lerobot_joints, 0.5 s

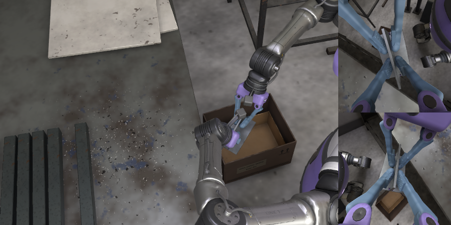R joints 102 15 -90 103 -77 58 -2, 399 105 859, 1 54 -84, 100 0 0, 4. L joints -41 131 41 122 141 -43 -52, 399 145 837, 0 -57 -82, -100 0 0, 4. Torso joints 22. Camera 18 786 2093, 40 -39 -83, -79 -61 -9
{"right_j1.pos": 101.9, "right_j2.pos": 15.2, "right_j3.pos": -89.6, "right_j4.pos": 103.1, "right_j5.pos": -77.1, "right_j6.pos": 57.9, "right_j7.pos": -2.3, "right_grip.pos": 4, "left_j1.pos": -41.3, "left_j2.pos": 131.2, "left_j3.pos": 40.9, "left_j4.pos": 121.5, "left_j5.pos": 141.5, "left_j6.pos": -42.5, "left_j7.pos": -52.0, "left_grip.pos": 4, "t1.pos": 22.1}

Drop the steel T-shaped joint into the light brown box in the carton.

{"right_j1.pos": 101.9, "right_j2.pos": 15.3, "right_j3.pos": -89.6, "right_j4.pos": 103.1, "right_j5.pos": -77.1, "right_j6.pos": 57.9, "right_j7.pos": -2.3, "right_grip.pos": 0, "left_j1.pos": -41.4, "left_j2.pos": 131.3, "left_j3.pos": 41.0, "left_j4.pos": 121.4, "left_j5.pos": 141.5, "left_j6.pos": -42.6, "left_j7.pos": -52.0, "left_grip.pos": 43, "t1.pos": 22.3}
